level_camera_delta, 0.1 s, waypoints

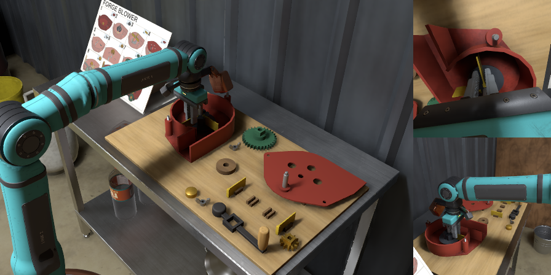R -53 891 1200, 1 100 0, -68 1 73, 15. Base. Camera 959, 0 63 78, 100 0 0

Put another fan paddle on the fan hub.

R501477497500500501500 B500500500
